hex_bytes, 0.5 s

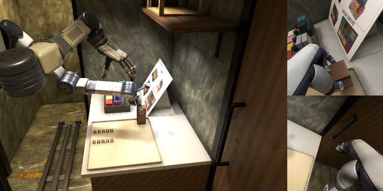R -97 326 785, 0 100 0, 100 0 -8, 96, tips 15 -12 123, 21 106 124, 4 106 125, -13 107 122, -28 104 102. L -6 660 1093, 34 94 5, 15 0 -99, 26, tips 15 -18 124, 15 -74 126, 6 -43 74, -10 -40 66, -21 -39 59. Base. Camera 772, 1 47 88, 100 -1 0

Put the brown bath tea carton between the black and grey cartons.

8008008008008008000008008008008008008008008008008008008008008008008397FF767800800800E9280B75B7E68128857E28018007BA8018007CB8077FC7D2800800800
